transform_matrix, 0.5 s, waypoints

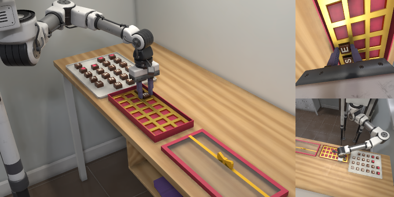R 660 -39 26, 1 -1 -100, -100 -2 -1, 35. Base. Camera 62 -1114 706, 43 76 -50, 86 -51 -4
matrix: 0.021 -1.000 0.005 0.660 -1.000 -0.021 -0.007 -0.039 0.007 -0.005 -1.000 0.026; gripper: 0.035
base: 0.000 0.000 0.000

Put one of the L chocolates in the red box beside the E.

matrix: 0.015 -1.000 0.005 0.660 -1.000 -0.015 -0.007 -0.031 0.007 -0.005 -1.000 0.050
